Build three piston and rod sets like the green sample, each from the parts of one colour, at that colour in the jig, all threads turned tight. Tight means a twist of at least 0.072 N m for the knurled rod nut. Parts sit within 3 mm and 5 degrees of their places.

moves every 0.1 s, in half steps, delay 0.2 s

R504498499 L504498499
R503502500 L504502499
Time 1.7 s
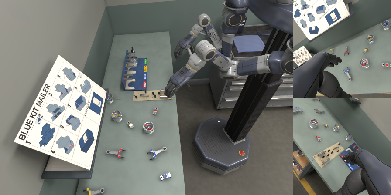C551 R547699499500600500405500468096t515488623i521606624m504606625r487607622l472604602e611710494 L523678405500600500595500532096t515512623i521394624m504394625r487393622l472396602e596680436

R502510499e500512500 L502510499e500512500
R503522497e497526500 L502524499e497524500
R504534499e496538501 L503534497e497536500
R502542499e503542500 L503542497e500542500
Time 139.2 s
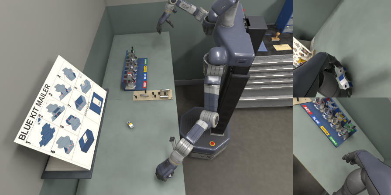C551 R523710600525597506406526477096t515488623i521606624m504606625r487607622l472604602e597695619 L501766327507597476596500528035t515488624i515419626m507457572r490460564l479461558e571741398

Lm500500497l500500498
Lm500500497r500500497l500500498
hold
L500484503m500500497r500499497l500499498
L501460507
L494450532498508501500
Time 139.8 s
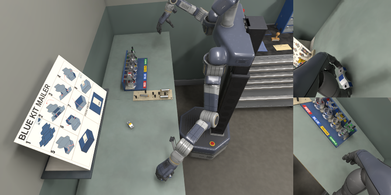C551 R523710600525597506406526477096t515488623i521606624m504606625r487607622l472604602e597695619 L501766327507597476596500528034t515487624i515419625m507457567r490460559l479461554e571741398

L482460577498522501500t502485498m500499498r500499498l500499499
L473472609500530500500e507518526
L471476619502532499500
L472478620502532499500m500499499r499499499l500499499
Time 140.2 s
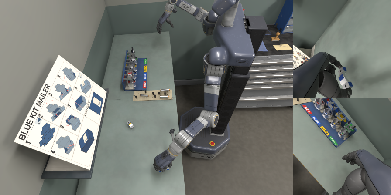C551 R523710600525597506406526477096t515488623i521606624m504606625r487607622l472604602e597695619 L498757338504597474598501518034t515487624i515419625m507456564r490459557l478459552e571741399

L471478621500532500500
L471478621500532500500
L471478621502534499500
L471478619503534500500e490502506
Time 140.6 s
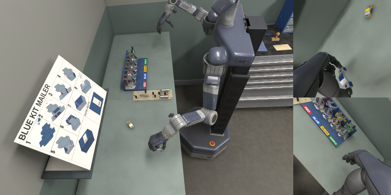C551 R523710600525597506406526477096t515488623i521606624m504606625r487607622l472604602e597695619 L491752365498596473600500494035t516487624i515419625m507455563r490458556l478458551e571745406

L471480619503532500500e487500503
L471480619502532499500e480498501
L471478619500532500500e472496498
L472478617501532502500e466492495
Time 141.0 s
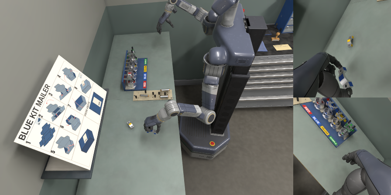C551 R523710600525597506406526477096t515488623i521606624m504606625r487607622l472604602e597695619 L484748391492597475595500469035t516487624i515419625m507455563r490458556l478458551e569747408

L472478617503532500500
L469478617500532500500
L469478617500532500500
L472478617501532502500
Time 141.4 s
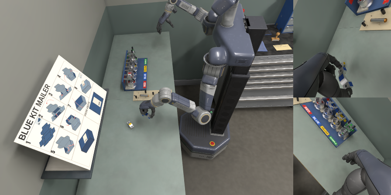C551 R523710601525597506406526477096t515488623i521606624m504606625r487607622l472604602e597695619 L477743417487597478585500447035t516487624i515419625m507455563r490458556l478458551e562745408

L472478617501532502500t499485498r500499500
L471478619500534500500e430466502
L469478617500532500500e427462508
L471478616503532500500e426462519
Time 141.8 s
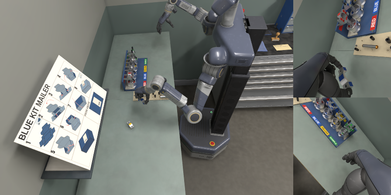C551 R523710601525597506406526477096t515488623i521606624m504606625r487607622l472604602e597695619 L470739444482597481569499428035t515487624i515419625m507455563r490457556l478458551e549740408

L471478616503532500500
L471476616501532502500
L469476617501532502500
L468478615501532502500t502485498
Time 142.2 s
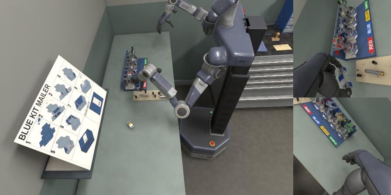C551 R523710601525597506406526477096t515488623i521606624m504606625r487607622l472604602e597695619 L463734470478597486550499413035t515487624i515419625m507455563r490457556l478458551e532731412

L470478614501532502500
L470478614501532502500
L468476615501532502500
L470476614501532502500e455436582
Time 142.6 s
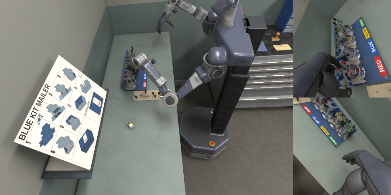C551 R523710601525597506406526477096t515488623i521606624m504606625r487607622l472604602e597695619 L456729497476597492527499404035t516487624i515419625m507455563r490457556l478458551e517721424

L470478611501532502500e464432587
L474494589501526502500
L485518553501516502500
L493526519501508502500
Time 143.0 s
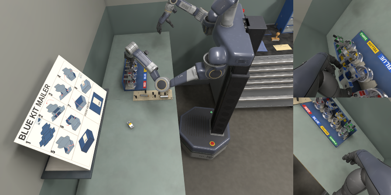C551 R523710601525597506406526477096t515488623i521606624m504606625r487607622l472604602e597695619 L450725523475597498503499400035t516487624i515419625m507455563r490457556l478458551e507707443

L497516500
hold
hold
hold
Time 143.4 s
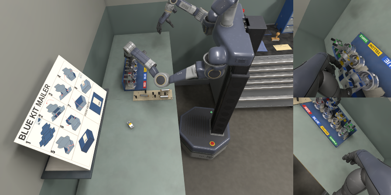C551 R523710601525597506406526477096t515488623i521606624m504606625r487607622l472604602e597695619 L448729528475597500498499400035t516487624i515419625m507455563r490457556l478458551e507705450

L502498499
hold
L503502497
L505508496503502500500
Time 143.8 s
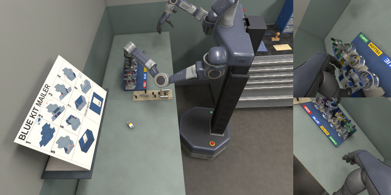C551 R523710601525597506406526477096t515488623i521606624m504606625r487607622l472604602e597695619 L448729528474597500498499400035t516487624i515419625m507455563r490457556l478458551e507705449

L502510496
L502510496
L503510497
L502510499
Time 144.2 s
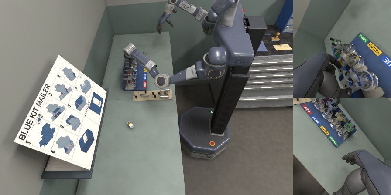C551 R523710601525597506406526477096t515488623i521606624m504606625r487607622l472604602e597695619 L448731528474597501497500400035t516487624i515419625m507455563r490457556l478458551e507706449

L502510499
L503510497
L503510497
L503512497
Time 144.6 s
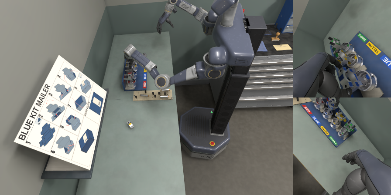C551 R523710601525597506406526477096t515488623i521606624m504606625r487607622l472604602e597695619 L448733528474597501497500400035t516487624i515420625m507455563r490457556l478458551e508708449

L500516497
L500518497
hold
L502514496
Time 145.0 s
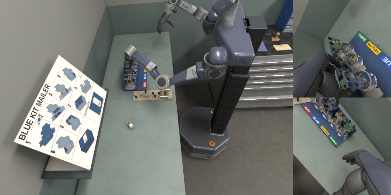C551 R523710601525597506406526477096t515488623i521606624m504606625r487607622l472604602e597695619 L448734528474596501497501400035t515488624i515420625m507455563r490457556l478458551e508708449

hold
hold
hold
L503508497497502497500
hold
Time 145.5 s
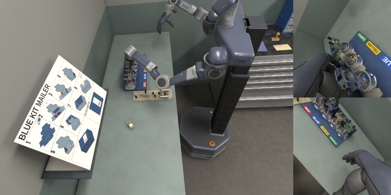C551 R523710601525597506406526477096t515488623i521606624m504606625r487607622l472604602e597695619 L448735528474596502497501400035t515488624i515420625m507455563r490457556l478458551e508709449

L503510497
L502512496
L502512496497500497500
hold
L503512497499500498500
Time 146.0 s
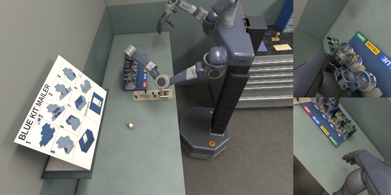C551 R523710601525597506406526477096t515488623i521606624m504606625r487607622l472604602e597695619 L448735528474597501496500400035t515488624i514420625m507455563r490457556l478458551e508708449

hold
hold
L502494496
L500476497
